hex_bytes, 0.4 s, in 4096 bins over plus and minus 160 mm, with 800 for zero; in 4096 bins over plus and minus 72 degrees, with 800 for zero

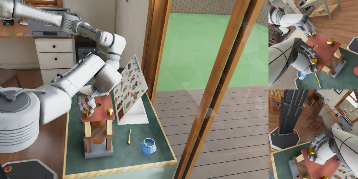R -151 578 648, 0 100 -1, -78 0 63, 18, tips 16 32 134, 26 66 135, 7 67 135, -11 44 63. L -87 578 809, 0 100 0, 16 0 99, 18, tips 16 -33 134, 26 -66 136, 6 -67 135, -11 -44 64. Base. Camera 866, 5 57 82, 100 -9 0

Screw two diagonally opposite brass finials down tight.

8067F380D80F7FFC5FF7B8008008008008008008008008007FF8157E97FC7F77FD7FE7FCC55F818008008008008008008008008008007F77E8800800800
